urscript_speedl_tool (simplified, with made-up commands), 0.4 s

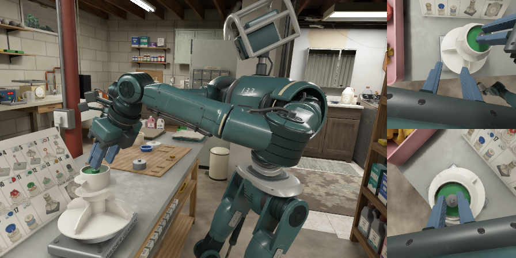R -269 261 669, -29 90 -31, -74 0 68, 21. L -208 219 565, -44 87 23, 45 0 89, 34. Base. Camera 507, 1 22 97, 100 -5 0

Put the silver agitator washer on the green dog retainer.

right: speedl(in_tool([-0.016, 0.000, 0.034, 0.00, 0.00, 0.00]), a=5)
right: rq_move(255)
left: speedl(in_tool([0.000, 0.000, 0.000, 0.00, 0.00, 0.00]), a=5)
left: rq_move(177)
set_base([0.000, 0.000, 0.000])
